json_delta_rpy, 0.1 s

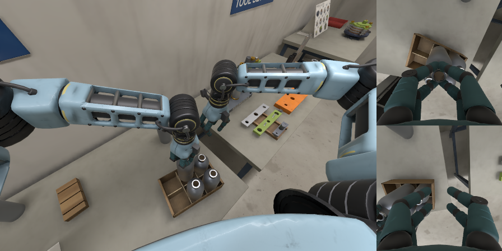R 410 -203 244, 1 1 -100, 22 -98 0, 28, tips 19 -22 131, 19 22 131, -19 23 131, -19 -22 131. L 327 -71 228, 0 0 -100, 59 -80 0, 0, tips 19 4 131, 19 -7 131, -19 -6 130, -19 5 130. Base. Camera 126 -23 674, 59 -17 -79, -28 -96 0

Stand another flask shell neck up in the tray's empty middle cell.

{"left": {"position": {"x": -0.6, "y": 0.0, "z": -3.0}}}
